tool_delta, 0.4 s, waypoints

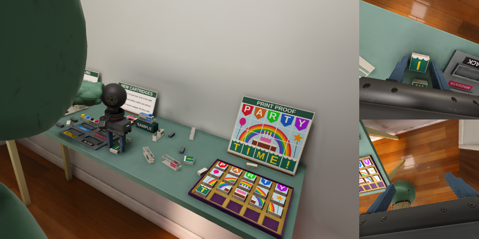R 587 217 392, 0 100 0, 85 0 -52, 110. L -209 493 770, 0 100 -1, -89 0 45, 47. Base. Camera 511, 3 42 91, 100 -7 0

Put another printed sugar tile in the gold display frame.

R499500499500500500500 L500500498500500499484 B500500500
